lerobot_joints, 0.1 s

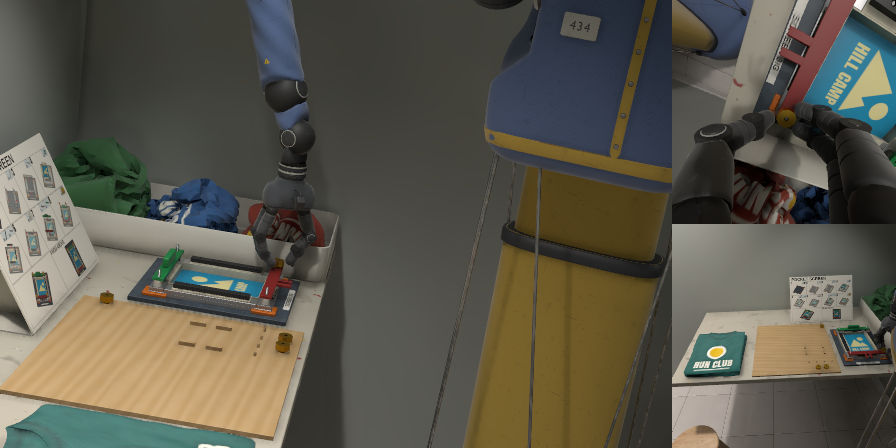R joints 26 103 -119 127 2 -26 134, 22 -605 75, 0 0 -100, 63 -78 0, 24, tips 0 -24 177, 15 23 179, -15 22 179. Torso joints 945. Camera 2032 233 803, -90 -33 -28, -38 91 15
{"j1.pos": 26.3, "j2.pos": 103.0, "j3.pos": -118.5, "j4.pos": 127.2, "j5.pos": 1.7, "j6.pos": -25.7, "j7.pos": 134.3, "grip.pos": 16, "thumb_x.pos": 0.0, "thumb_y.pos": -23.8, "thumb_z.pos": 176.9, "index_x.pos": 15.2, "index_y.pos": 23.0, "index_z.pos": 178.7, "middle_x.pos": -15.2, "middle_y.pos": 22.3, "middle_z.pos": 178.5, "t1.pos": 944.9}

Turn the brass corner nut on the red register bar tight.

{"j1.pos": 24.1, "j2.pos": 102.8, "j3.pos": -116.8, "j4.pos": 127.0, "j5.pos": 2.2, "j6.pos": -25.5, "j7.pos": 110.0, "grip.pos": 16, "thumb_x.pos": 0.0, "thumb_y.pos": -23.6, "thumb_z.pos": 176.9, "index_x.pos": 15.2, "index_y.pos": 22.9, "index_z.pos": 178.7, "middle_x.pos": -15.2, "middle_y.pos": 22.5, "middle_z.pos": 178.5, "t1.pos": 945.0}
